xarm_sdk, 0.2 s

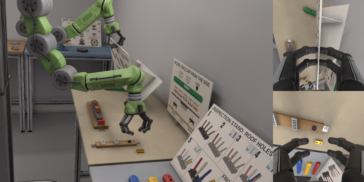R 503 -425 65, 7 -25 -97, 97 26 0, 46, tips 18 -30 130, 18 31 131, -18 30 130, -18 -31 131. L 516 135 330, 34 3 -94, 94 5 34, 0, tips 18 5 130, 18 -9 130, -18 -9 129, -18 6 129. Base. Camera 129 -1565 681, 28 90 -33, 96 -27 9
right.set_servo_cartesian([503.4, -424.9, 65.2, 179.9, 14.8, 105.1])
right.set_gripper_position(307)
right.move_thumb(18.4, -30.5, 130.4)
right.move_index(18.4, 31.1, 130.9)
right.move_middle(-18.4, 30.3, 130.4)
right.move_ring(-18.4, -30.9, 130.6)
left.set_servo_cartesian([515.5, 134.5, 329.7, 160.0, -0.8, 93.4])
left.set_gripper_position(0)
left.move_thumb(18.0, 5.5, 129.9)
left.move_index(18.4, -8.5, 129.7)
left.move_middle(-18.4, -8.8, 129.4)
left.move_ring(-18.4, 5.9, 129.3)
base.move(0.0, 0.0, 0.0)

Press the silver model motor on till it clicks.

right.set_servo_cartesian([503.2, -424.9, 65.4, 179.9, 14.9, 105.1])
right.set_gripper_position(305)
right.move_thumb(18.4, -30.9, 131.1)
right.move_index(18.4, 30.9, 130.8)
right.move_middle(-18.4, 30.0, 130.4)
right.move_ring(-18.4, -31.7, 130.3)
left.set_servo_cartesian([506.2, 83.0, 331.3, 160.0, -0.3, 91.9])
left.move_thumb(18.5, -12.2, 114.5)
left.move_index(18.4, 17.5, 109.6)
left.move_middle(-18.4, 16.3, 111.2)
left.move_ring(-18.4, -22.1, 96.4)
base.move(0.0, -0.1, 0.0)
